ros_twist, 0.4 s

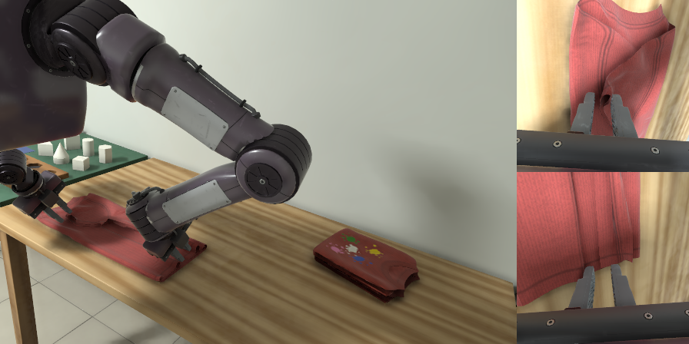R 314 -198 38, 58 0 -82, 82 0 58, 20. L 243 158 42, 57 0 -82, 82 0 57, 20. Base. Camera -310 -693 581, 83 42 -37, 49 -86 12

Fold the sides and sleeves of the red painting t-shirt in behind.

right_twist: {linear: {x: -0.027, y: -0.001, z: 0.025}, angular: {x: 0.00, y: 0.00, z: 0.00}}
right_gripper: {position: 0.020}
left_twist: {linear: {x: -0.036, y: 0.001, z: 0.026}, angular: {x: 0.00, y: 0.00, z: 0.00}}
left_gripper: {position: 0.020}
cmd_vel: {linear: {x: 0.000, y: 0.000}, angular: {z: 0.000}}
